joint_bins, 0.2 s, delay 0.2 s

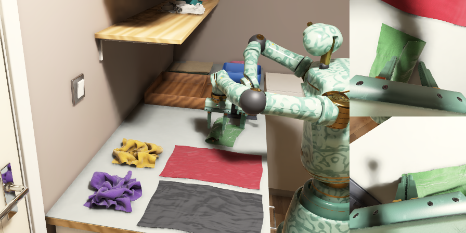R joints 129 20 -118 120 118 -74 127, 433 -67 15, 7 -1 -100, 22 97 1, 2. L joints 115 22 -97 91 130 -104 11, 546 73 61, 1 1 -100, 100 0 1, 52. Torso joints 193. Base. Camera 466 1579 740, 16 -91 -39, -98 -19 3

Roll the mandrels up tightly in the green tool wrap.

128 128 128 128 128 128 128 7 134 133 122 139 127 135 157 122 128 128 128 128
